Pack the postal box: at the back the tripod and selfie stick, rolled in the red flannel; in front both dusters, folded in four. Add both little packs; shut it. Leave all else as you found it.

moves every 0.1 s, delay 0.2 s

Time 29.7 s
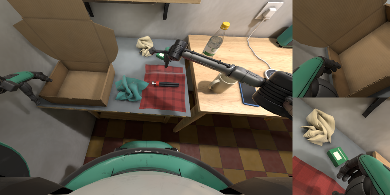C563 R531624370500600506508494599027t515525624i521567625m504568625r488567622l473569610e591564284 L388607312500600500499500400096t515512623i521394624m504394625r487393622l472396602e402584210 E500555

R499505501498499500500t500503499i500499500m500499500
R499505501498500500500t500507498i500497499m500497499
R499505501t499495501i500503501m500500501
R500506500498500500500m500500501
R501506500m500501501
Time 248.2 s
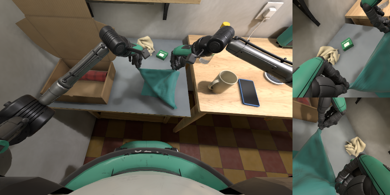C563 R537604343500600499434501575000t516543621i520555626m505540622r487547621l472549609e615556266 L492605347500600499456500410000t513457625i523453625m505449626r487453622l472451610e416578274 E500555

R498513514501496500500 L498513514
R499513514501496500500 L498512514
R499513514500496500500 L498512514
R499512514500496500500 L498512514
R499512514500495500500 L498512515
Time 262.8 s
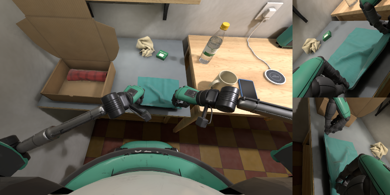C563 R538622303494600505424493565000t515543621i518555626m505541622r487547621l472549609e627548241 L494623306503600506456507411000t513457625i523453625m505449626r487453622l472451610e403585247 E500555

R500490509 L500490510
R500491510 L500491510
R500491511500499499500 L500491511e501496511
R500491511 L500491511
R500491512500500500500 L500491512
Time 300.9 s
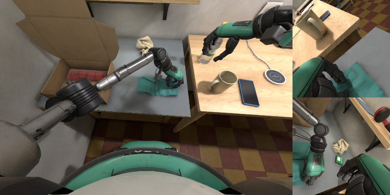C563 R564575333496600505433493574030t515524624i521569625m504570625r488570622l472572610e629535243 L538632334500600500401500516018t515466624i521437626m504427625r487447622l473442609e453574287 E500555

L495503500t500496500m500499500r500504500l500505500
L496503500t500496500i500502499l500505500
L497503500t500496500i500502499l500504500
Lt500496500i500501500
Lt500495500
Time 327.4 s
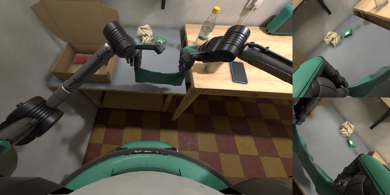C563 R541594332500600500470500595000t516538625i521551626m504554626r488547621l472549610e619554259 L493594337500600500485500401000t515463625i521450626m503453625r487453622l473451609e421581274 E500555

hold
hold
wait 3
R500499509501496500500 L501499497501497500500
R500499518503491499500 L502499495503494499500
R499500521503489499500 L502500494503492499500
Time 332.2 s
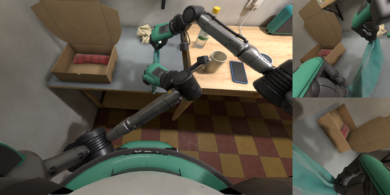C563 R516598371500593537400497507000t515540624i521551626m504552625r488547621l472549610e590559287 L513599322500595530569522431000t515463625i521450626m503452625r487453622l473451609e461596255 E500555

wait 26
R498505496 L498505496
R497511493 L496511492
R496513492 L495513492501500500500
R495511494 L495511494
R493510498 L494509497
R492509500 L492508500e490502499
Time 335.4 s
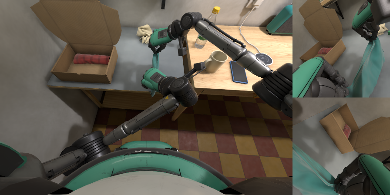C563 R515603369500593537400497507000t515540624i521551626m504552625r488547621l472549610e590561286 L511603319500595531569522431000t515463625i521450626m503452625r487453622l473451609e459597252 E500555

R491508500 L491508500
R490507500 L490507500
R490507500 L490507500
R490507501 L490507501
R490507501 L490507501
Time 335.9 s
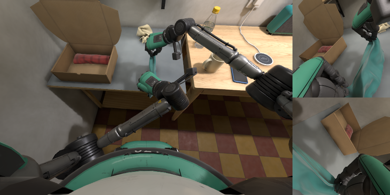C563 R510607369500593537400498507000t515540624i521551626m504552625r488547621l472549610e587562287 L507607319500595531569522431000t515463625i521450626m503452625r487453622l473451609e454599250 E500555

R490508501 L490508500500499500500
R490508500e493500503 L490508500
R490508500 L490508500
R490508501 L490508501
R490509500 L490509500
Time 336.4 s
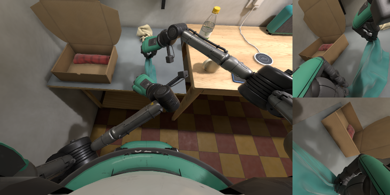C563 R505611369500593537400498507000t515540624i521551626m504552625r488547621l472549610e583564288 L501612319500595531570522432000t515463625i521450626m503452625r487453622l473451609e449600248 E500555

R490509501 L490509500
R489508500 L489509500
R489508500 L489508501
R489508501 L489508501
R489509501 L489509500
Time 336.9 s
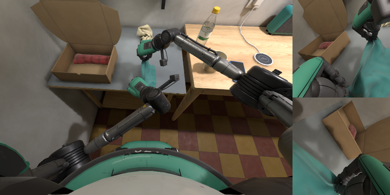C563 R499616369500593537400497507000t515540624i521551626m504552625r488547621l472549610e578565289 L496617320500595531570522432000t515463625i521450626m503452625r487453622l473451609e443600245 E500555

R489509501 L489510500e487499497
R489509501 L488509501
R488510500 L488509501
R488510500 L488510500
R488509500 L488510500
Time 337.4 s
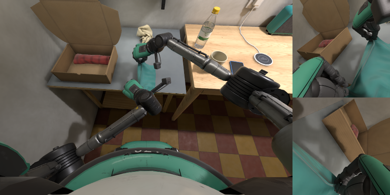C563 R493621370500593537400497507000t515540624i521551626m504552625r488547621l472549610e572567290 L490622320500595531570522432000t515463625i521450626m503452625r487453622l473451609e437600243 E500555

R489509501 L488508500
R489509500 L489508500
R490508500 L490508501
R491507501 L491507501
R492506501 L492506500
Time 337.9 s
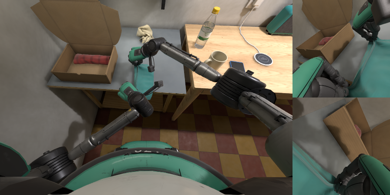C563 R487627370500593537400498507000t515540624i521551626m504552625r488547621l472549610e565568290 L483627321500595531570522432000t515463625i521450626m503452625r487453622l473451609e432600240 E500555

R493506500 L493506500
L496504500
R499501500
hold
hold
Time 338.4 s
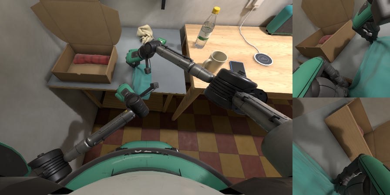C563 R484629371500593537400498507000t515540624i521551626m504552625r488547621l472549610e560569290 L480630321500595531570522432000t515463625i521450626m503452625r487453622l473451609e429599238 E500555

hold
R497500500 L497500500
R494500501 L494500500
R492500501 L493500500
R492501500 L493501500500501500500
R493501500 L493501500
R493501501 L493500500
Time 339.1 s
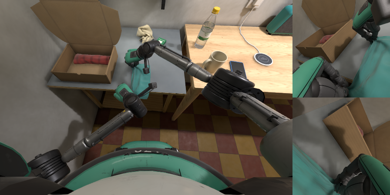C563 R481630371500593537400497507000t515540624i521551626m504552625r488547621l472549610e558568291 L478630321500595531570522432000t515463625i521450626m503452625r487453622l473451609e427599238 E500555

R493501501 L493500501
R494501500 L494501501
R496500500 L496500500e495499502
hold
hold
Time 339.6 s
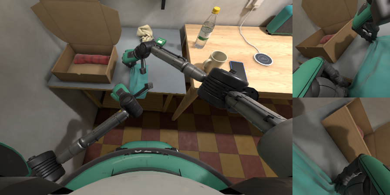C563 R478630371500593537400497507000t514540624i521551626m504552625r488547621l472549610e554568291 L475631321500595531569522431000t515463625i521450626m503452625r487453622l473451609e424598237 E500555

hold
L500500500
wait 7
R499501500t504528487 L499500500
R498501500t503519492i499489496m501498498r500505501l499505500 L499500501t502477491i499510496m501501498r500495500l499496500
R497500500t501501498i499504499m500507500r500510500l499514501 L498499502t501495497i500496500m500489501r500491500l499490500
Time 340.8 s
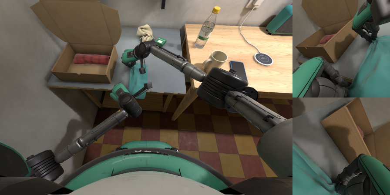C563 R478630371500593538400497507000t514540624i521551626m504552625r488547621l472549610e554568291 L474630321500595531569522431000t515463625i521450626m503452625r487453622l473451609e423598237 E500555

R497500501t501488500i499513500m500513500r499521502l500521501 L498499502t500509499i500486501m500485500r500479502l500485500
R497500501t501485500i499515499m500513500r500516501l501514500 L498499502t500512500i499485500m501487500r500485501l500487500
R497500500t501485501i500514499r500510500 L498500502t500514501i500484500m501489500r500490499l500493500
R497500500t500494500i500506499l501502499 Lt500506500i500494499m501494500l500494500
R497500500i500501500 L499500501i500500499m500497500
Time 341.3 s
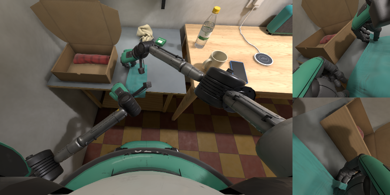C563 R476630371500593537400497507019t515530624i521564625m504565625r487566623l472568610e552567291 L473630322500595531569522431018t515470624i521436626m504438625r487435623l472436609e423598237 E500555

Rt500501500m500499500 L498499501
R498500500m500499500 L498499502
hold
L500500500
hold
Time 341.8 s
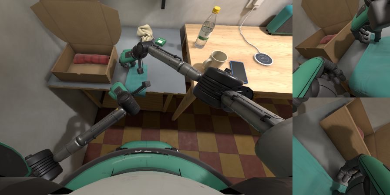C563 R475631371500593538400497507024t515527624i521567625m504566625r487567622l472569610e551567291 L472630323500595531569522431025t515473624i521434625m504433625r487433621l472431609e422598238 E500555

hold
hold
hold
hold
hold
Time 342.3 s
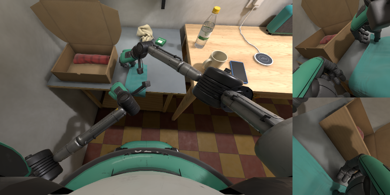C563 R475631371500593538400497507024t515527624i521567625m504566625r487567622l472569610e551567291 L472630323500595531569522431025t515473624i521434625m504433625r487433621l472431609e422598238 E500555

hold
hold
R501494499499500501500 L500494498500502500500
R502488499 L499488496501504501500
R503486499499500501500 L499485495502504502500
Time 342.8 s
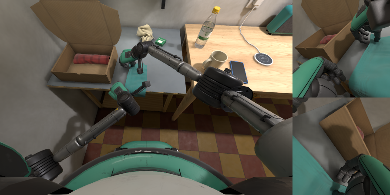C563 R475630371500593537400497507024t515527624i521567625m504566625r487567622l472569610e551567291 L472630323500595531569522431025t515473624i521434625m504433625r487433621l472431609e422598238 E500555

R502488499498500501500 L499487494502504502500
R502491499498500502500 L500489494501504501500
R503494500 L500491494502505502500
R504497499499500502500 L501493494504507504500
R504499499499500502500 L502495493506509507500
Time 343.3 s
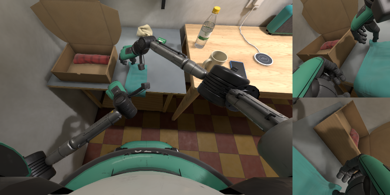C563 R476624371498594535400495507024t515527624i521567625m504566625r487567622l472569610e554566292 L472623320500594534563526427025t515473624i521434625m504433625r487433621l472431609e419596236 E500555

R505500499499500502500 L504496493507511508500
R505500499499500502500 L505497493507511508500e485492500
R506500499499500502500 L507497493507511507500
R506500499 L508496493507511507500
R506501499500500502500e509500500 L509497492507511508500
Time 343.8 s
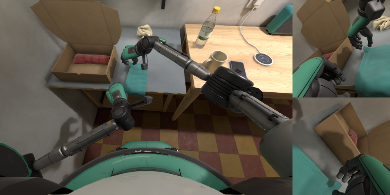C563 R478624370494594533401491507024t515527624i521567625m504566625r487567622l472569610e557568291 L474621317496589545544542421025t515473624i521434625m504433625r487433621l472431609e412593235 E500555

R507501498500500502500e509501499 L510498492507511508500
R508501498499500502500e508503498 L512499492507511507500
R508501499499500502500 L512499491507511507500
R508502499499500502500 L513500491507511508500
R508501499499500502500 L513500492506510507500
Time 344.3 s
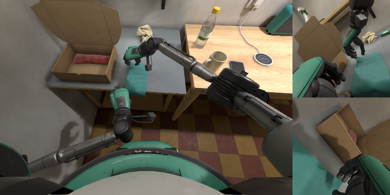C563 R482625370491594532401488507024t515527624i521567625m504566625r487567622l472569610e562568290 L479620313494582557521557420025t515473624i521434625m504433625r487433621l472431609e407590235 E500555

L508500495504507504500
hold
hold
hold
Le500499504
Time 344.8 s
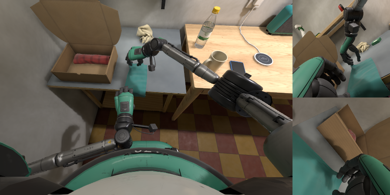C563 R484625369489594531401486507024t515527624i521567625m504566625r487567622l472569610e564570289 L483619311495577564506564423025t515473624i521434625m504433625r487433621l472431609e406589235 E500555

L501499500e497496516
Le494492528
Le494489534
Le496487534
Le498487533
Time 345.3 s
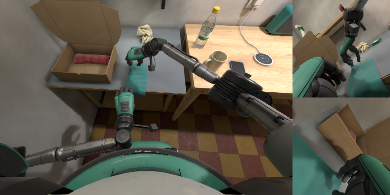C563 R484625369489594531401486507024t515527624i521567625m504566625r487567622l472569610e564570289 L483619311495577564506564424025t515473624i521434625m504433625r487433621l472431609e404588241 E500555

Le500486532
Le502485532
L500499501e504484532
Le505484532
Le508484531
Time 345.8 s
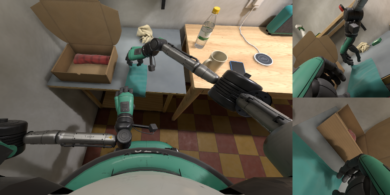C563 R484625369489594532401486507024t515527624i521567625m504566625r487567622l472569610e564570290 L483619311495577564506564424025t515473624i521434625m504433625r487433621l472431609e403581258 E500555

Le510483530
Le512481530
Le514480529
L501499500e516480528
Lt500501500i500499500m500499500r500498500l500499500e518479527
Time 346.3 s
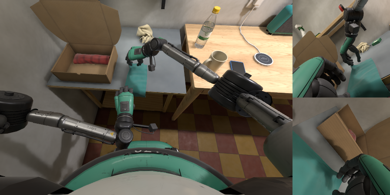C563 R484625369489594532401486507024t515527624i521567625m504566625r487567622l472569610e564570289 L483619311495577564506564424025t515473624i521434625m504433625r487433621l472431609e407571275 E500555

R501498499 L501502502501500500500t500507500i500493500m500493500r500493500l500493500e517484522
R502493499499500500500 L501505506504501500500t500512500i500488500m500488500r501489500l500488500e513491513
R503490499498501499500 L502508508505503500500t500516500i500484500m500485500r500484500l500484500e509498506
R503488500497501499500 L502508508506503500500t500517500i500483500m500484500r500483500l501486499e506501503
R505491499 L502509507506503501500m500488500
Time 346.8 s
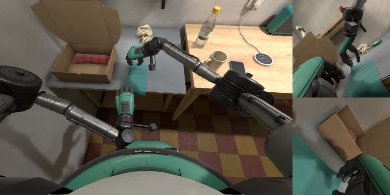C563 R485624369489595531401486508024t515527624i521567625m504566625r487567622l472569610e565569289 L484621313496574567505567426041t515481624i521425625m504425625r487425621l472422610e415562287 E500555

R507490499498500499500 L502509507505503501500m500493500
R509491497497500499500 L502509507505503500500l500499500
R509492497497501499500 L502508506506503500500
R510493497498501499500 L501508505506503500500
R511493497498500499500 L501509505506503500500l500499500
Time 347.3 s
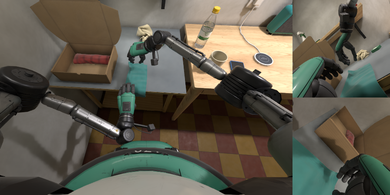C563 R488619368491596526401489509024t515527624i521567625m504566625r487567622l472569610e568567290 L485625317500566575501575434070t515495624i521411625m504411625r487410621l473411609e419564287 E500555

R511494497497500499500 L501509505506503500500
R512495497497500499500 L501509505506503500500l499498500
R513495496497501499500 L500510504505503500500
R516495495497503499500 L501510503504502500500
R520496493496504498500 L501510502504501500500e509506499
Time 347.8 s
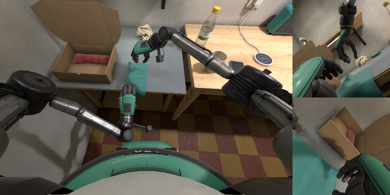C563 R495616366493597522401491510024t515527624i521567625m504566625r487567622l472569610e573566290 L486630320504558582497582442070t515496624i521411625m504411625r487410621l473410609e422567287 E500555

R525497491495504498500 L501510502504501500500
R528497489496503499500 L501511502504501500500
R530497488496503499500 L501511501504502499500
R530497488495503498500e524495491 L500510501504502499500e501511491
R529497488495503498500e523493492 L500508502504501500500e500511490
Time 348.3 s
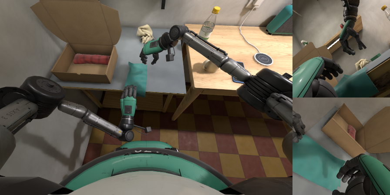C563 R507614361497599516402494517024t515527624i521567625m504566625r487567622l472569610e583566287 L486636322506551586496586449070t515496624i521411625m504411625r487410621l473410609e426571285 E500555

R526498489496504498500 L500507502504501500500e501510492
R523499490496504498500 L501505503504502500500e501508493
R520500491496503499500 L500504504503501500500e499506494
R517500492497503500500 L499502505e498504495
R516501492497503500500 L500501506e497503496
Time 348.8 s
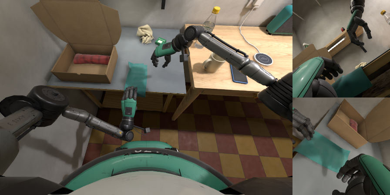C563 R521613355501600508403499524024t515527624i521567625m504566625r487567622l472569610e595563282 L487639323509544589495590456070t515496624i521411625m504411625r487410621l473410609e426577281 E500555

R515500493498503500500 L500500507e497502497
R514501493498502500500 L500500509e497502497
R513502493498502501500 L500499510e497501498
R511503493498503501500 L500500511e498501498
R510503493498503500500 L500500512e498502498
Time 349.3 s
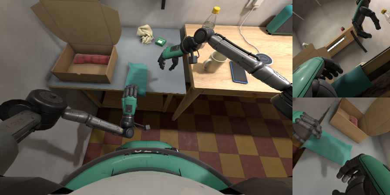C563 R530614351501600504404500529024t515527624i521567625m504566625r487567622l472569610e601563277 L487640327509544589496590456070t515496624i521411625m504411625r487410621l473410609e425578279 E500555

R509503494498503500500 L501500513e498502498
R508504494498503501500 L500500513e499501498
R505503496 L499499510e499500499
L500499504
hold
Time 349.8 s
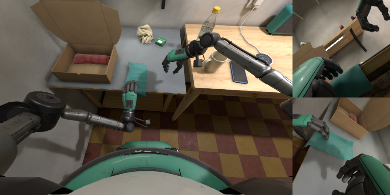C563 R535616347499600501406499534024t515527624i521567625m504566625r487567622l472569610e605563273 L487640334509544589496590456070t515496624i521411625m504411625r487410621l473410609e424579278 E500555

hold
hold
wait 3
L500498497t500496500i500502500m500502500r500503500l500501500
L500496493t500494500i500508500m500508500r500508500l500504500e493502495
L499495491t500494500i500511500m500511500r500506500l500503500e491503493
